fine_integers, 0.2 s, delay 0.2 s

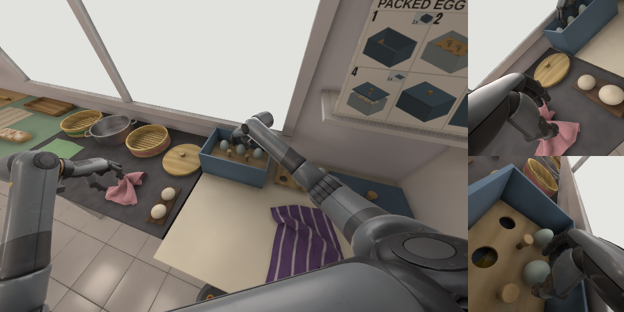R 700 -170 887, 8 -10 -99, 71 71 -1, 56, tips 16 10 123, 27 81 125, 6 82 125, -13 42 58. L 538 368 956, -1 0 -100, -76 64 0, 44, tips 16 -16 124, 26 -77 125, 6 -77 124, -13 -40 67. Base. Camera 128 -16 1456, 66 -14 -74, -20 -98 0
69990,-17042,88653,11593,27953,-896,5553,1605,951,12347,2669,8140,12489,560,8169,12458,-1344,4190,5812,53811,36821,95614,13221,-28419,29,4380,1647,-1642,12351,2625,-7668,12468,560,-7677,12449,-1311,-4029,6655,0,0,0

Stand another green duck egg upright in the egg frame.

66764,-19924,95045,13177,26947,-94,5955,1705,851,12347,2719,8412,12485,560,8448,12457,-1332,4035,6644,53806,36817,95614,13222,-28420,30,4351,1631,-1642,12371,2597,-7674,12465,560,-7724,12521,-1333,-4027,6665,-1,0,-1
